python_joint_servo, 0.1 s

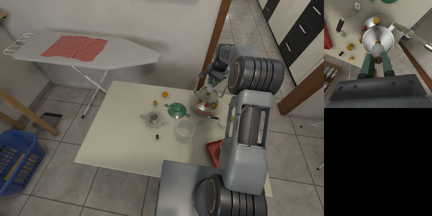R joints 1 47 74 0 59 -137, 621 -11 215, 0 0 -100, 70 72 0, 22. Torso joints 576. Base. Camera 11 177 812, 56 8 -83, 15 -99 0
arm.servo_j([0.020, 0.826, 1.289, -0.001, 1.030, -2.391])
arm.gripper.move(0.022)
torso.move(0.576)
base.move(0.000, 0.000, 0.000)

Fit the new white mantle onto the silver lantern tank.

arm.servo_j([0.020, 0.834, 1.290, -0.001, 1.020, -2.391])
arm.gripper.move(0.020)
